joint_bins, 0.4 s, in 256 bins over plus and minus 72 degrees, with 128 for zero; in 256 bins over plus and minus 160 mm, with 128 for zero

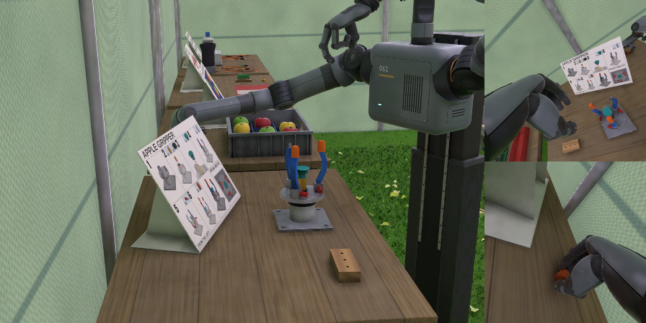R joints 34 56 -22 53 83 -55 -38, 645 -529 875, 0 0 -100, 94 34 0, 20, tips 17 28 124, 25 63 125, 6 65 125, -13 40 67. L joints 135 80 -91 114 -69 73 -137, 418 49 1322, 0 0 -100, -94 35 -1, 32, tips 17 -22 123, 26 -71 124, 6 -71 124, -13 -40 67. Torso joints 702. Base. Camera 1452 1181 1510, -52 -80 -29, -84 55 -2

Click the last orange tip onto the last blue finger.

128 128 128 128 128 128 128 2 128 127 127 128 127 128 128 122 128 128 128 128 128 128 128 128 128 128 128 86 128 128 128 128 128 128 128 128 128 128 128 128 128 128 128 128
